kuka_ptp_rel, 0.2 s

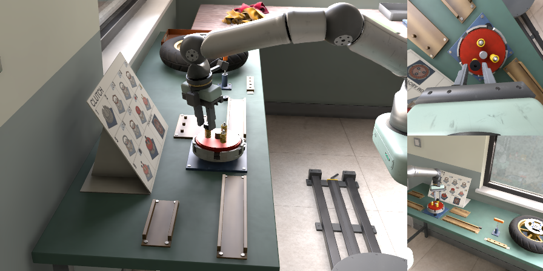R joints -35 59 -48 66 33 79 122, 651 108 109, -14 -13 -98, -77 64 3, 32. Torso joints 487. Base. Camera 586 1380 700, 5 -90 -44, -100 -6 2

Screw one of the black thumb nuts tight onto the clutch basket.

PTP_REL {A1 1.57, A2 -2.12, A3 3.99, A4 1.41, A5 -2.80, A6 -2.28, A7 -21.36}
